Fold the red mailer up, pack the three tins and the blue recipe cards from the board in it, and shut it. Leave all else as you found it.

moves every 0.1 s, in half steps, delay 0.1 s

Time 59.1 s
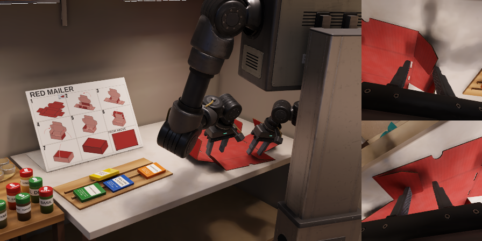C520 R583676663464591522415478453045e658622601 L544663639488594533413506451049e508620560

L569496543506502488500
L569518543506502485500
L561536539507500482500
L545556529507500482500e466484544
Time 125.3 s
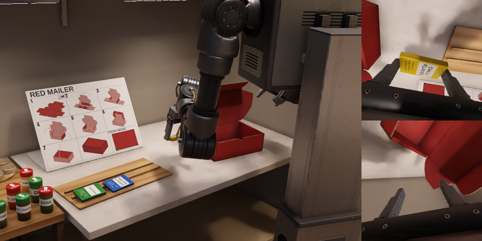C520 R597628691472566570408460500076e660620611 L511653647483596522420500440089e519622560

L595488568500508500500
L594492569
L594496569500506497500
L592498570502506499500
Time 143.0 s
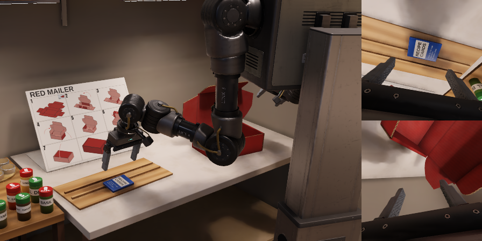C520 R597628691472566570408460500076e660620611 L457658589480596519430500428110e538623552

Le467500467
Le464500467
L500500500e460500468
Le456498469
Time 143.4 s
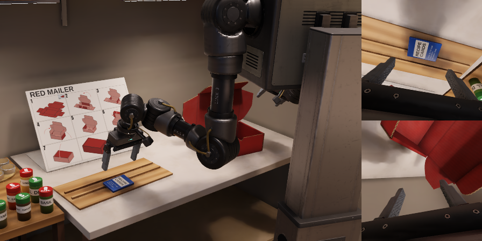C520 R597628691472566570408460500076e660620611 L457658589480596520430500428110e531623545

Le454496470
Le451494472
Le447494470
Le450492475
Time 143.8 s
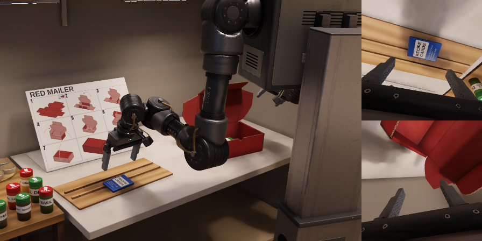C520 R597628691472566570408460500076e660620611 L457658589479596520430500428110e521622539

hold
hold
hold
hold
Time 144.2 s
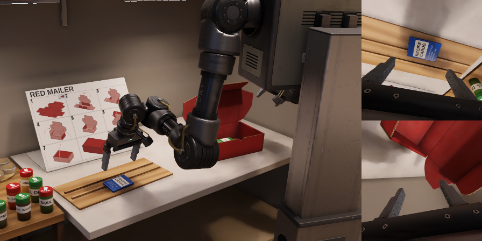C520 R597628691472566570408460500076e660620611 L457658589480596520430500428110e518621538

L496532501e553512572
L490562500e600514658
L501574502e606496699
L507558502e567478665
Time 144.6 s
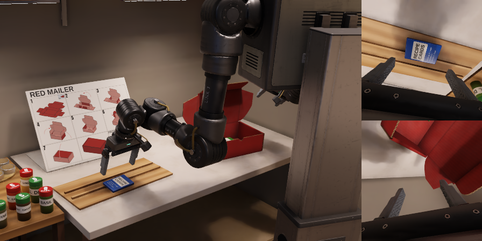C520 R597628691472566570408460500076e660620611 L456668589480596521430501429110e532622563

L508536501e528478605
Le499484561
Le485486547
Le482482549
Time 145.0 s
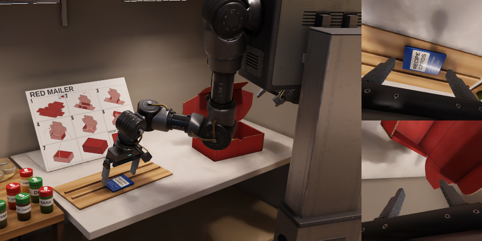C520 R597628691472566570408460500076e660621611 L457672589480596520430500429110e535618580

Le482478555
Le481474560
Le479470564
L502502499e481466563
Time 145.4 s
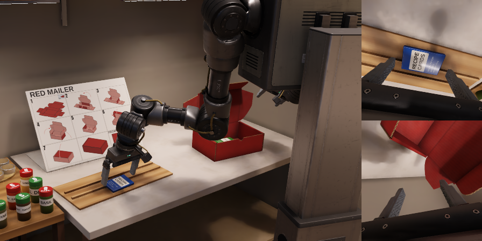C520 R597628691472566570408460500076e660621611 L457672589480596520430500429110e531613593

L500512497499500498500e489472551
L500520500e501480534
L501516502e505490516
L501506502
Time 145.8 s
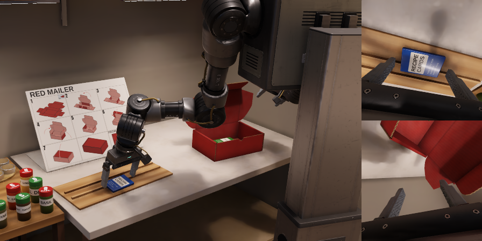C520 R596628691472566570408460500076e660620611 L457675589481596520430500429110e531609600

hold
L499500498500500500468
hold
hold
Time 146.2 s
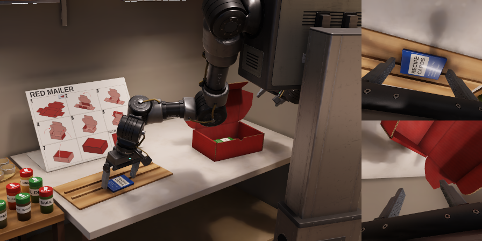C520 R597628691472566570408460500076e660620611 L457675589480596519430500429102e531609600

hold
hold
hold
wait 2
L502500499500500500512
